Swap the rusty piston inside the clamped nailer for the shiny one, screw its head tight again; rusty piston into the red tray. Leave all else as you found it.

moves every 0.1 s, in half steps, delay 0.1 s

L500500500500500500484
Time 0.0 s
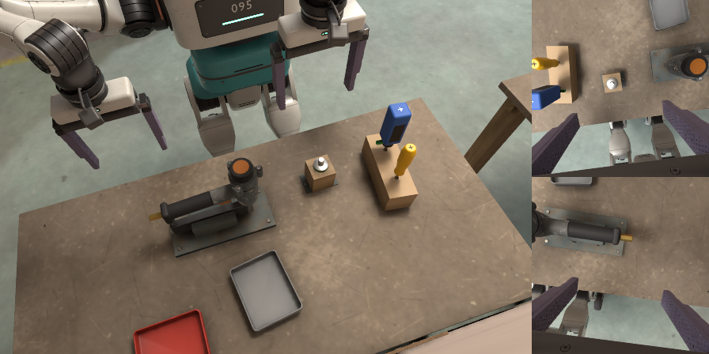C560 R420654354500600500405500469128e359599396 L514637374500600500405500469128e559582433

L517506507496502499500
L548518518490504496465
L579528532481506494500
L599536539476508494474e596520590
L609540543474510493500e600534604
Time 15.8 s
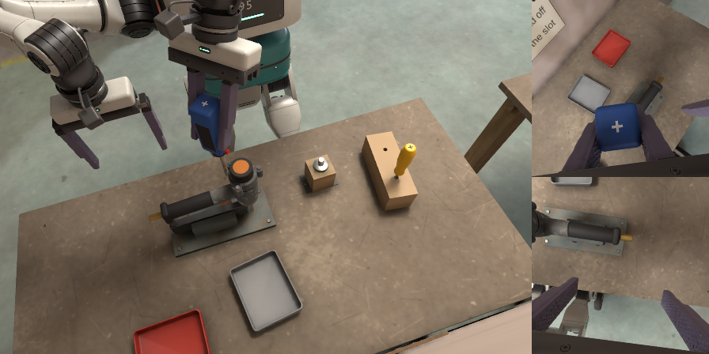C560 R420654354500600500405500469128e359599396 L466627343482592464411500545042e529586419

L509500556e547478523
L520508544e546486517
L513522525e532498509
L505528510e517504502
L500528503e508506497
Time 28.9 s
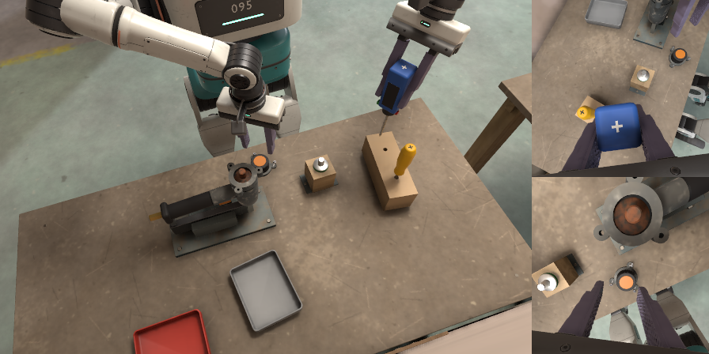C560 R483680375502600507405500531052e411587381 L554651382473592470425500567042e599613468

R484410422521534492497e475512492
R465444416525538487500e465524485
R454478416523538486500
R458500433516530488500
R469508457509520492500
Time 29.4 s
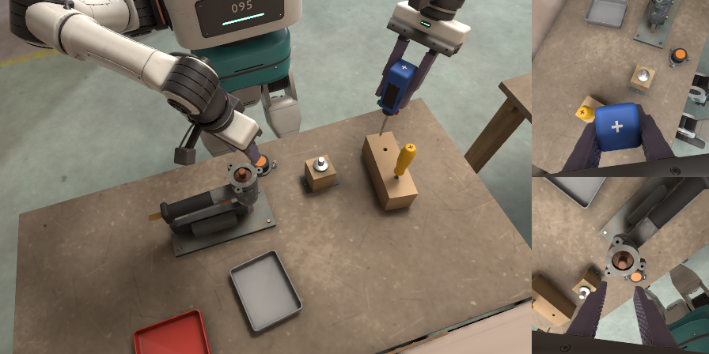C560 R477657353519595525420500560042e402592378 L554651382473592470425500567042e599613468

R483508480505510497500
R495504493
hold
hold
R506526508
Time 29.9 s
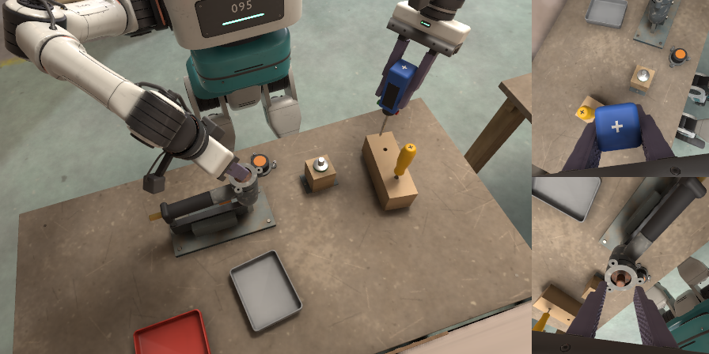C560 R473658347525593529426499567042e398595376 L554651382473592470425500567042e599613468

R512550516
R512550516
R509536511
R505520507
hold
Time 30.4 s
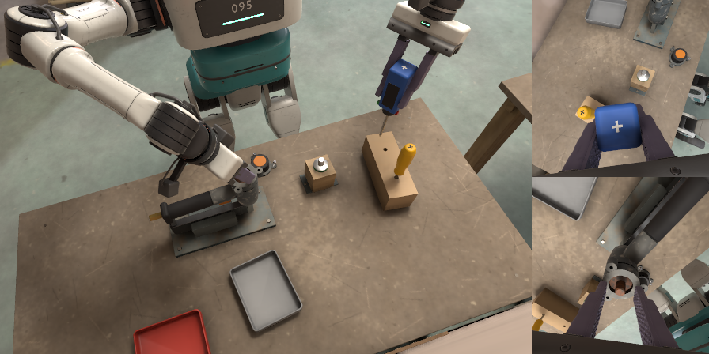C560 R475667350525593528425499567042e398598375 L554651382473592470425500567042e599613468

R500500500
R500500500498500499460
R500500500500500500460
R500498500500500500460
hold
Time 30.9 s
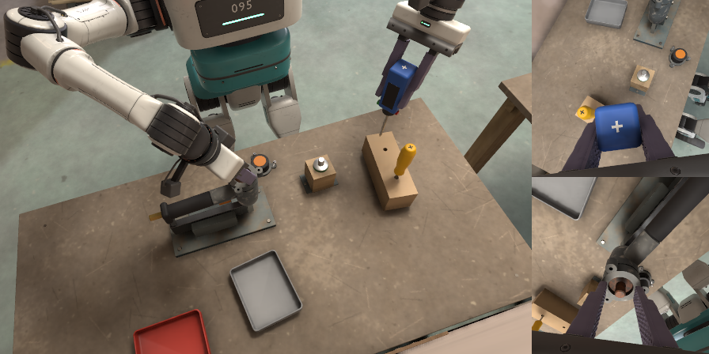C560 R476669351525593528426500567042e398598375 L554651382473592470425500567042e599613468

hold
R499500502500500500473
hold
hold
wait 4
R500474500e505486507
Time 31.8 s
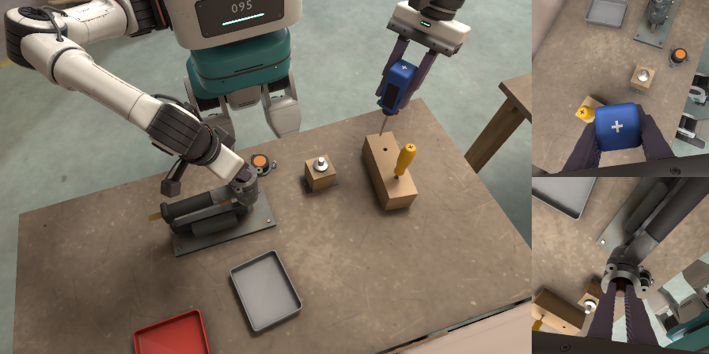C560 R476668351525593528426500567014e398598375 L554651382473592470425500567042e599613468

R500446500e508476512
R500426500e508472515
R498418499
R498418499
R497426497499500502500
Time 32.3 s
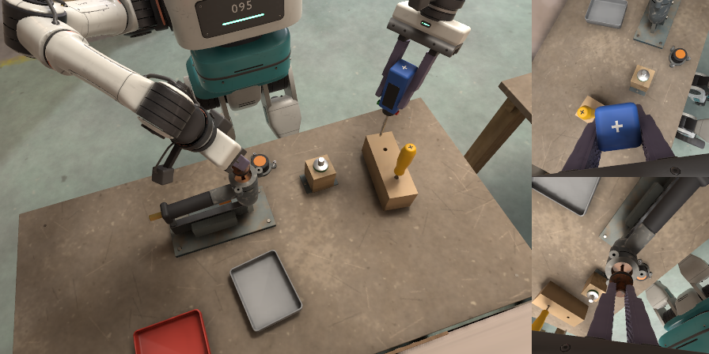C560 R476656351525593528426500567014e399593377 L554651382473592470425500567042e599613468

R492444485495500506500
R485468466488500511500
R470508437478500518500
R457542409471500527500e534498498
R451562393467500532500e535510491
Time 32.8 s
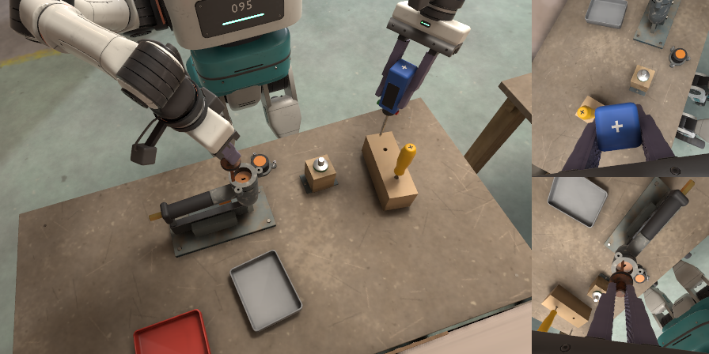C560 R473643345520596522426500567014e405589379 L554651382473592470425500567042e599613468

R449568388462500534500e530524484
R449574388462500534500e524538479
R448576390462500534500e518548473
R451578393462500531500e518548473
R454580395462500531500e521556473
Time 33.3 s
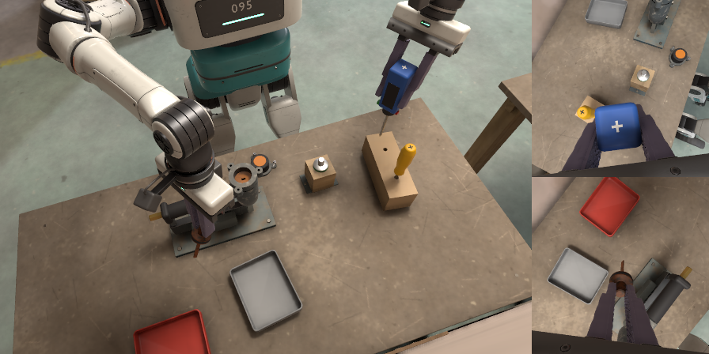C560 R458663313487598487426499567014e413597374 L554651382473592470425500567042e599613468

R454582398465498531500e525566474
R457584401466498529500e530574475
R459578408468500528500e531580480
R465570419470500525500e535576488
R473554439476498519500e528564490
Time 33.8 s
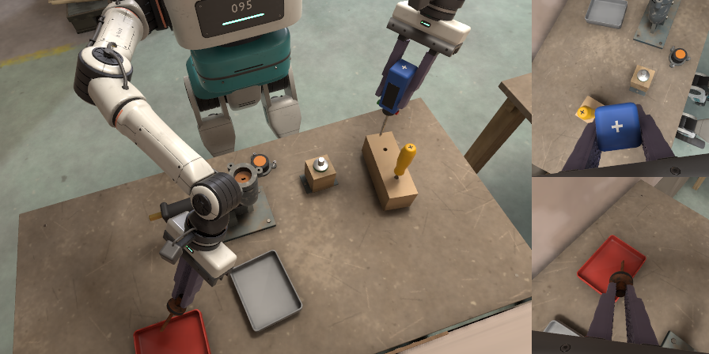C560 R446684286461582458426499567014e421616367 L554650382473592470425500567042e599613468

R483536459484498512500e514550496
R492518479492498506500
hold
hold
hold
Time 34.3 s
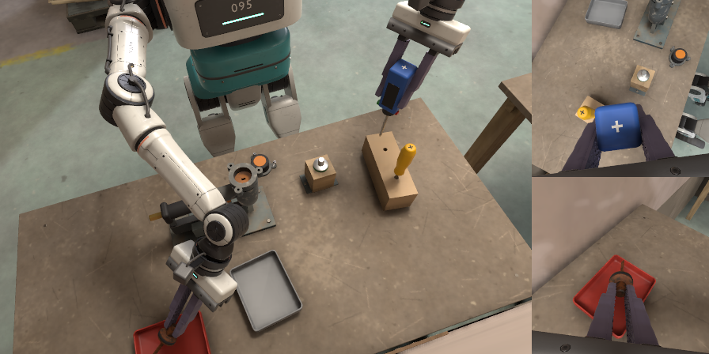C560 R442693276453572448426500567014e426627366 L554650382473592470425500567042e599612468

R489522491
R482544481
R488554487
R495550496
R500540500
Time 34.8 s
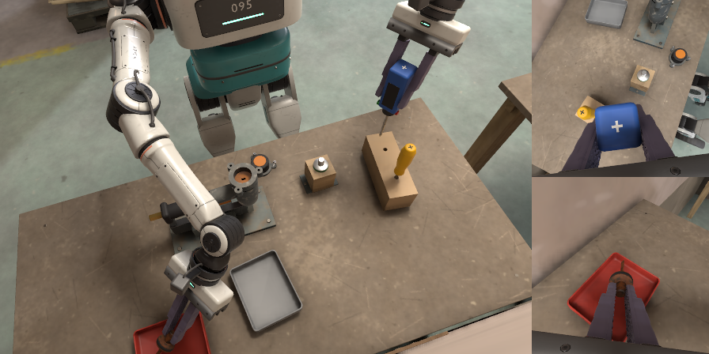C560 R439701273453572449426500567014e427633366 L554651382473592470425500567042e599612468

R500536500500500500525
R498520499
hold
hold
R502500501
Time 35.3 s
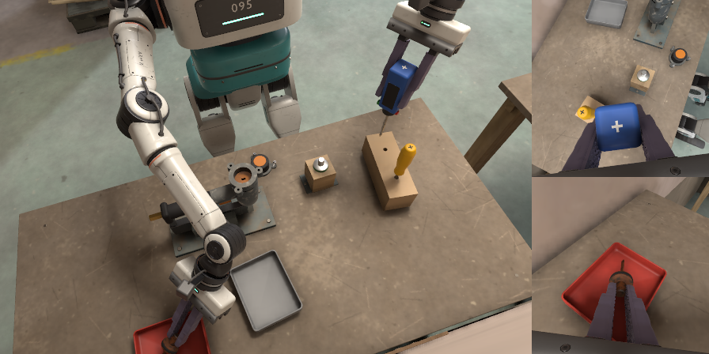C560 R439708273453572448426500567014e429638367 L554651382473592470425500567042e599612468

hold
R500500500
hold
hold
hold
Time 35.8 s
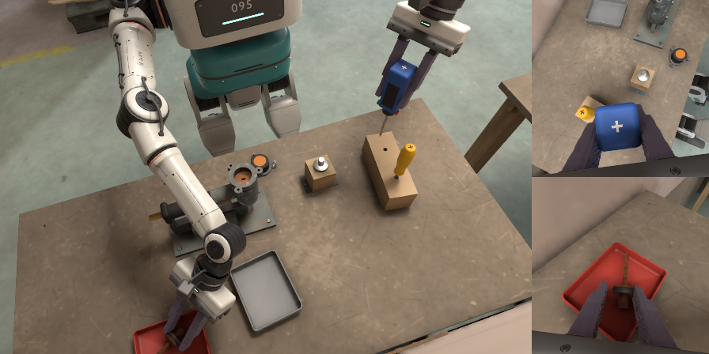C560 R439708273453572448426500567039e429638367 L554651382473592470425500567042e599612468

R508470509
R520438520
R536422532503498497500
R557432545508496494500
R583454557512492489500
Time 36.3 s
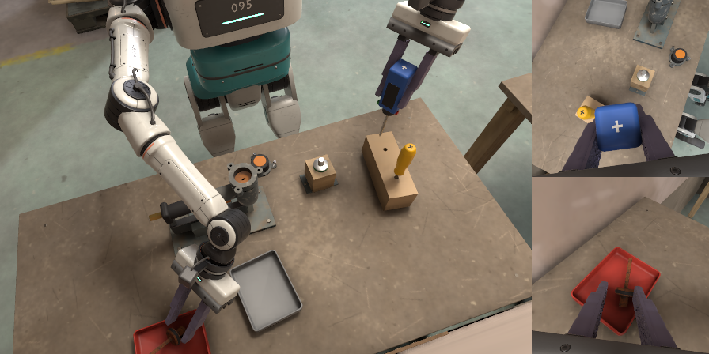C560 R442700276454572448425500566039e426629366 L554650382473592470425500567042e599612468

R605478566516486488500
R612490569519484487500
R614492571519484487503
R614494574519486487500
R612494575520484486500
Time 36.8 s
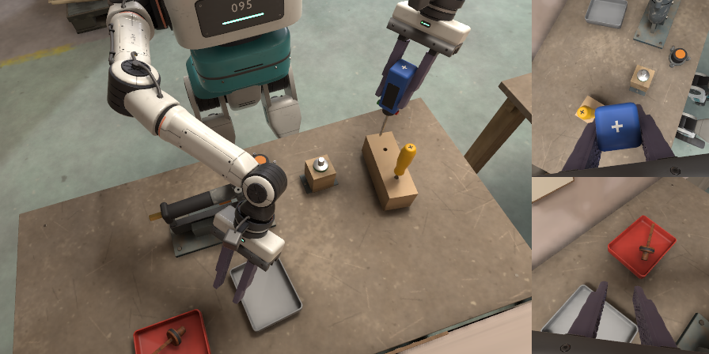C560 R471690295469584455417500556039e432621368 L554651382473592470425500567042e599612468

R605492584522484487500
R597490593522484487500
R586490605522484487500
R575490611522484490500
R563490619522484490500
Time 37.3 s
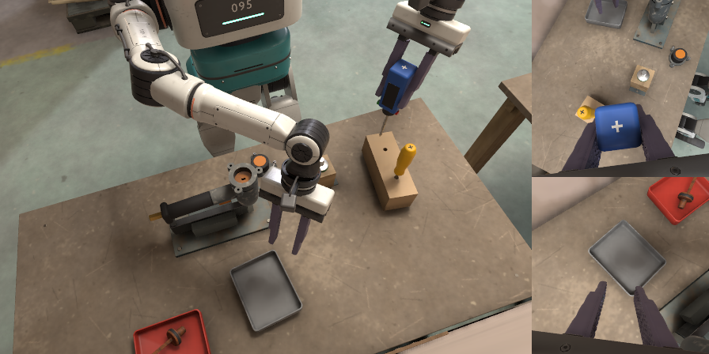C560 R497688317484593468410500544042e441619372 L554651382473592470425500567042e599612468

R553492624522484490500e499480504
R548490625524484491500e503486505
R548490625522486493500
R543490618522486493500
R538490605521486494500
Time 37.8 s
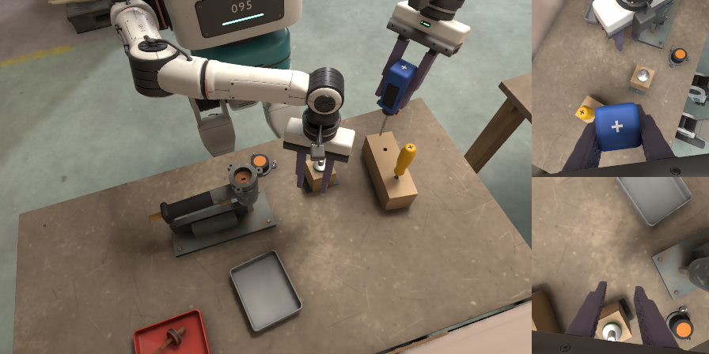C560 R514685354496599488404500529042e443616374 L554651382473592470425500567042e599613468

R529494579515490498500
R519498551510494498500
R509498526
R503500508503500500500
R502500501
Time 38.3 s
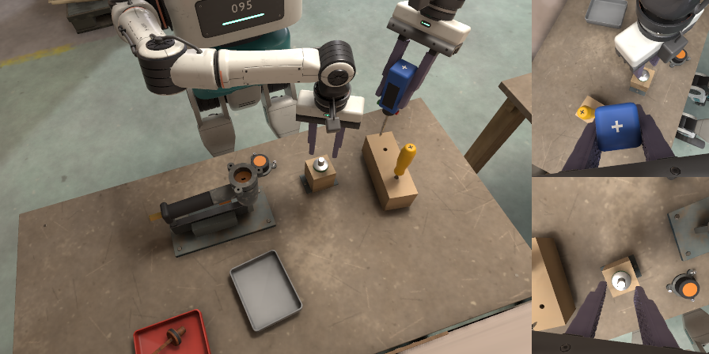C560 R521683373500600499402500521042e446616376 L554651382473592470425500567042e599613468

hold
hold
hold
hold
R496528499
R494556498
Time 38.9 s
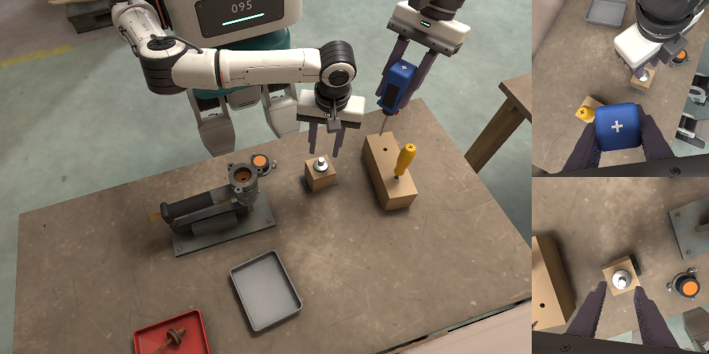C560 R521684373500600500402500521042e447616376 L554651382473592470425500567042e599613468

R496558499
R499542502
R500522500
hold
hold
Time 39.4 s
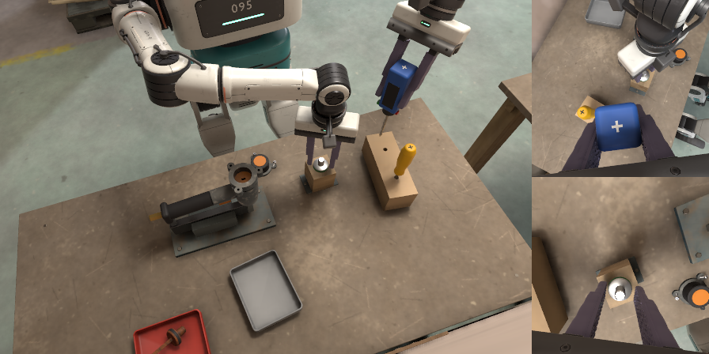C560 R521695372500600500402500521042e446622374 L554651382473592470425500567042e599613468

R500498500500500500460
R500498500500500500460
R500498500500500500460
hold
R499500502500500500461
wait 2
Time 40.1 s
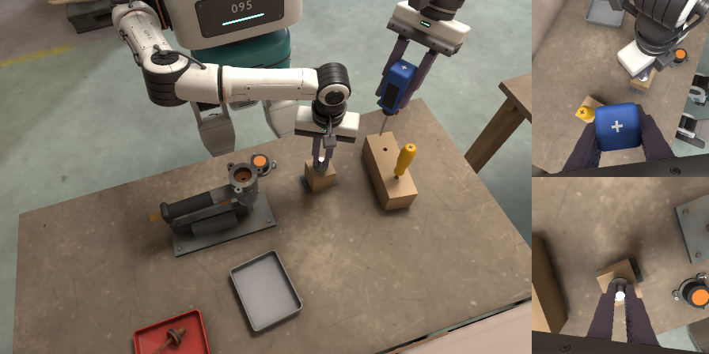C560 R521695373500600500402500521014e446622374 L554651382473592470425500567042e599613468

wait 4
R500474500
R500446500
R500428500
R500424500
R498424499
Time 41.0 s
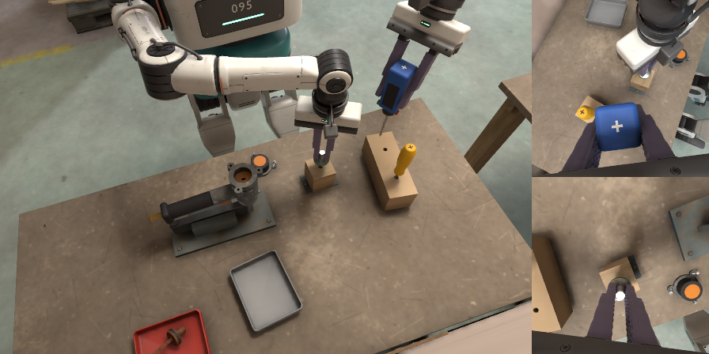C560 R521685372500600500402500521014e446617375 L554651382473592470425500567042e599613468

R494426498
R480426490
R459424480
R437424469
R420426461e427462489
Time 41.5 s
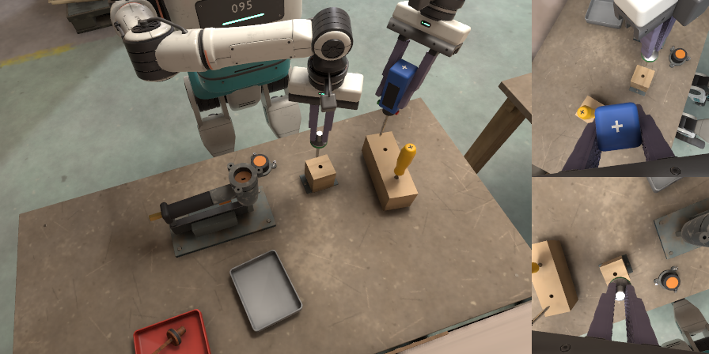C560 R516664370500600500402500521014e442607376 L554651382473592470425500567042e599613468

R411432456
R406438455
R403450452e418472500
R403460452500500500500e419472504
R414474459e431488500
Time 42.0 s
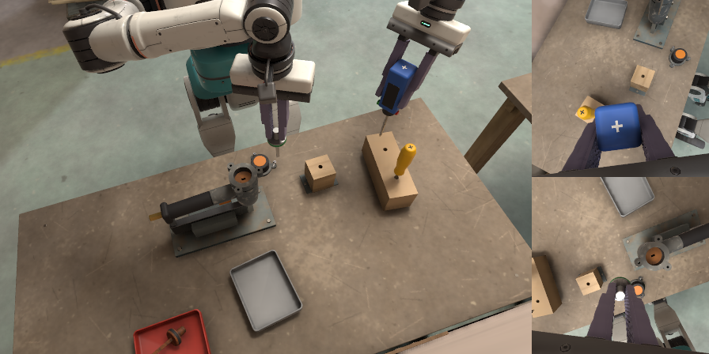C560 R492647358500600500402500521014e421599374 L554651382473592470425500567042e599613468

R431494466e446502498
R456520477
R477538490
R490544496
R497540497
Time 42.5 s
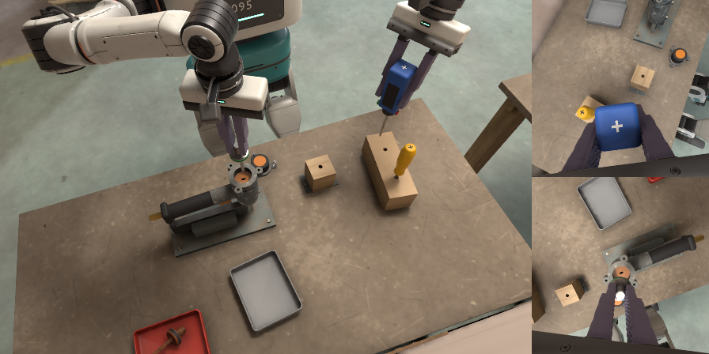C560 R476648350500600500402500521014e406600373 L554651382473592470425500567042e599613468

R502522501
R502506501
hold
hold
R500502500
R501506498
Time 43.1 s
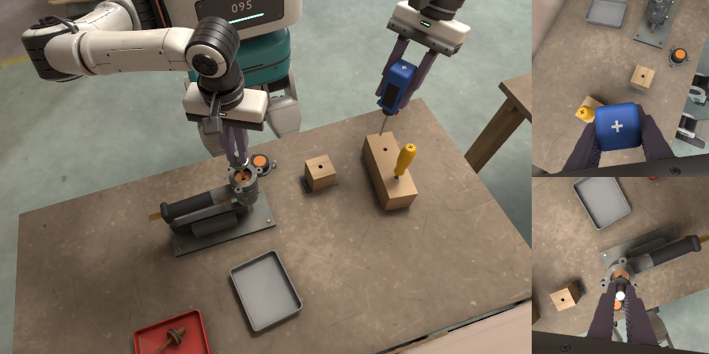C560 R475653350500600500402500521014e405602372 L554651382473592470425500567042e599613468

R501512498
R500514500
R499510502
hold
hold
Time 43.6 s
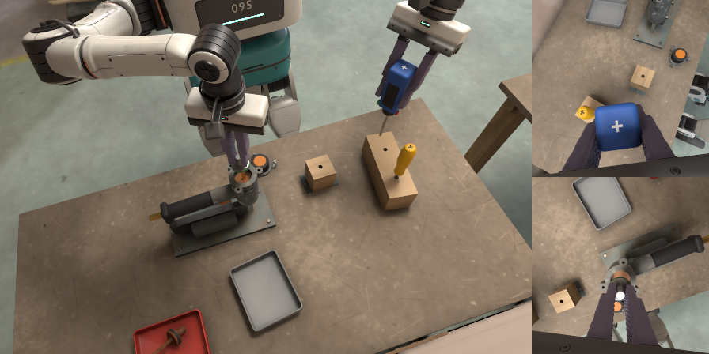C560 R476656350500600500402500521014e405603371 L554651382473592470425500567042e599613468

hold
R500520500
R500542500
R500548500
R500542500
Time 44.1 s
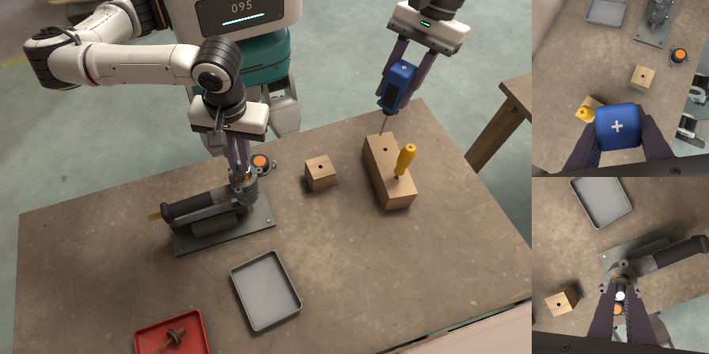C560 R475662350500600500402500521014e404606370 L554651382473592470425500567042e599613468

R499532502
R499526502
R500526500
R500526500
R500518500
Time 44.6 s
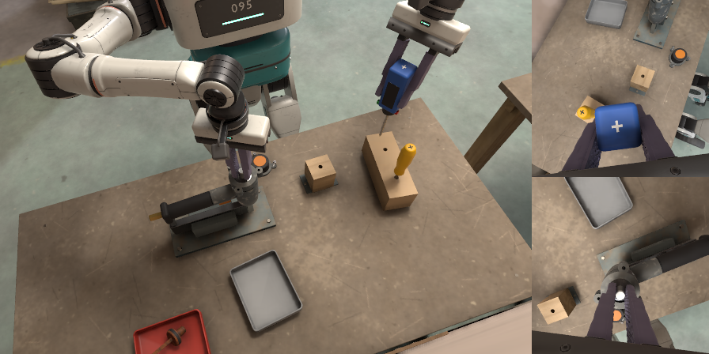C560 R475669350500600500402500521014e403609369 L554650382473592470425500567042e599613468

hold
R500506500
R500502500
hold
R500500500
hold
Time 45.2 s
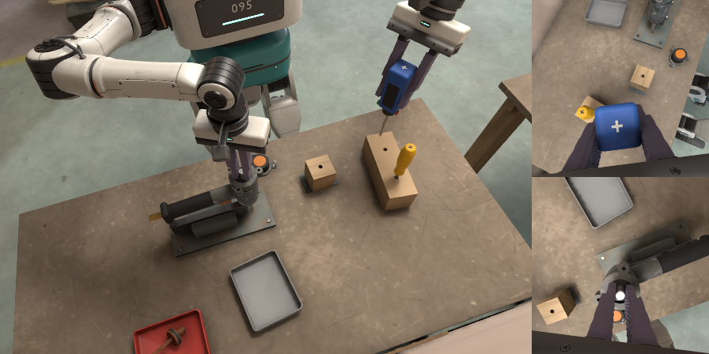C560 R475670350500600500402500521014e403610369 L554651382473592470425500567042e599613468

hold
R500500500500500500525
hold
hold
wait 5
R500472503
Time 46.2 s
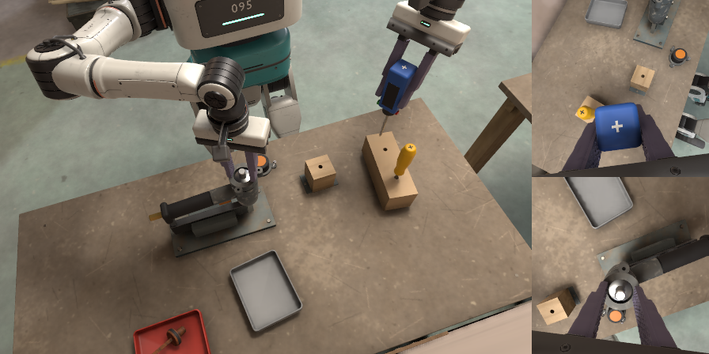C560 R475670350500600500402500521039e403610369 L554650382473592470425500567042e599613468

R501444508500500500517e505470510
R505444528e505466512
R508464552500500500538
R512498574
R514534584500498500540
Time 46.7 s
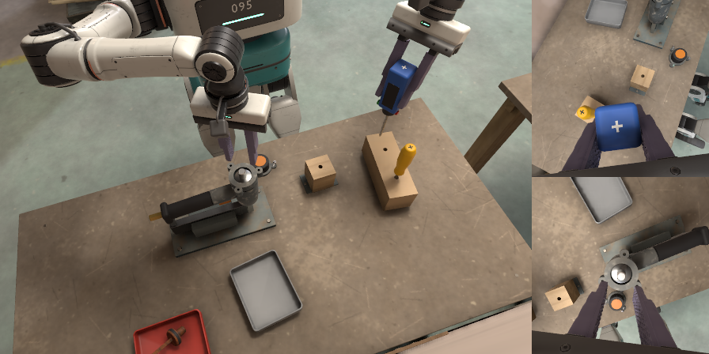C560 R476659356500600500402500521039e404604371 L554651382473592470425500567042e599613468

R512572577
R509598559
R507610549e509534487
R507610546
R507602543
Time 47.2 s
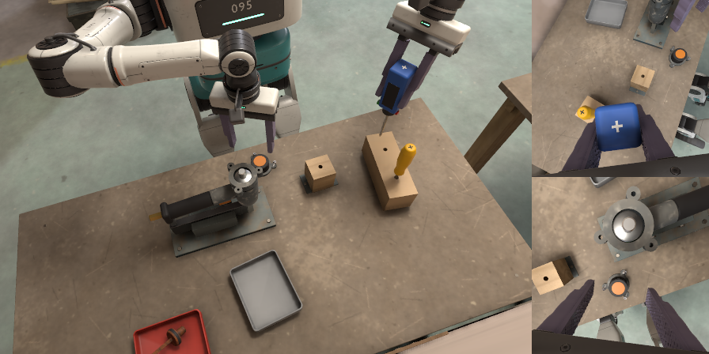C560 R479680375500600500402500520079e405609369 L554651382473592470425500567042e599613468

R507590538
R503566527
R501544517
R501522508
hold
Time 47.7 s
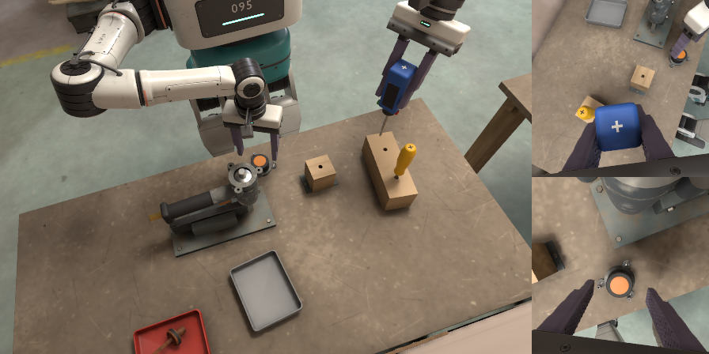C560 R481701384500600500402500520079e409619366 L554650382473592470425500567042e599613468

R500500500
R500500500
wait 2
R500500500500516500500
R502500501500530500500
R502506501500532500500
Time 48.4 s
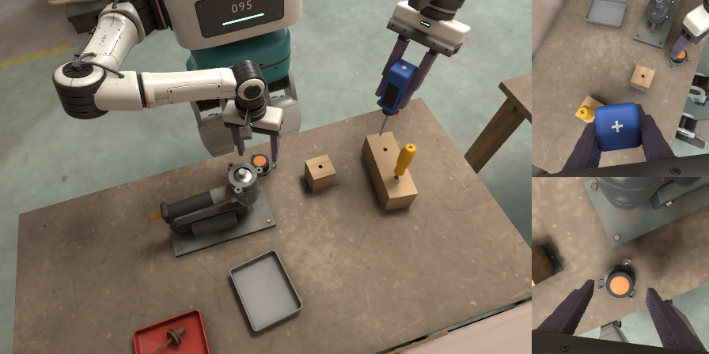C560 R481702384500600500404500528079e409619366 L554651382473592470425500567042e599613468

R502518501500526500500
R500536500500514500500e507510498
R500548500500506500500
R500548500
R500538500
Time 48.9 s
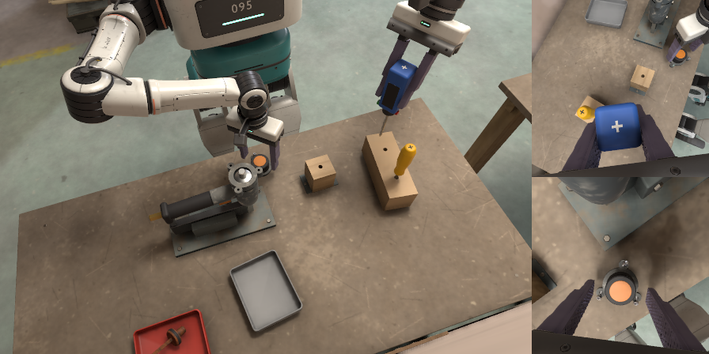C560 R481709384500600500410500543079e411622366 L554651382473592470425500567042e599613468

R500520500
hold
hold
R500500500500500500460
R500500500500500500460
R499500502500500500460
